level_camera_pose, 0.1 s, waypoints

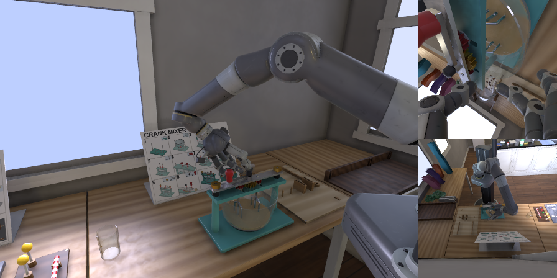R 123 357 730, 72 69 -8, -39 50 77, 33, tips 0 -31 175, 30 95 176, 0 26 178, -30 94 177. Base. Camera 1342, 0 32 95, 100 -1 0
R531589433572569492461550577033t500500500i500500500m500500500r500500500 B500500500

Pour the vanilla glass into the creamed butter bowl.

R533587434539589475441545567019t500509498m500486495
